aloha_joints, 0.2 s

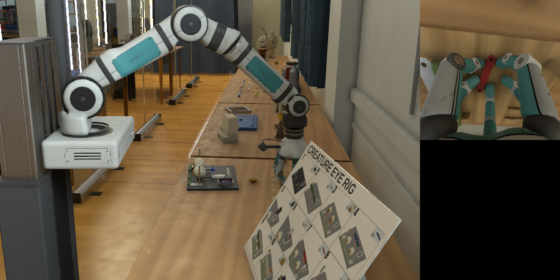R joints -9 50 82 0 48 -26, 678 100 23, 0 0 -100, 82 58 0, 43, tips 0 -29 147, 29 -9 146, 17 24 146, -17 24 147, -27 -8 147. Torso joints 656. Base. Camera 401 -1312 551, 1 96 -26, 100 -1 0
[-0.158, 0.881, 1.423, 0.000, 0.833, -0.455, 0.27, 0.000, -0.029, 0.147, 0.029, -0.009, 0.146, 0.017, 0.024, 0.146, -0.017, 0.024, 0.147, -0.027, -0.008, 0.147, 0.656, 0.000, 0.000, 0.000]

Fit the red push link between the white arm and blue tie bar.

[-0.152, 0.886, 1.426, -0.001, 0.828, -0.445, 0.25, 0.000, -0.026, 0.147, 0.027, -0.009, 0.146, 0.016, 0.022, 0.146, -0.015, 0.021, 0.147, -0.024, -0.008, 0.147, 0.655, 0.000, 0.000, 0.000]
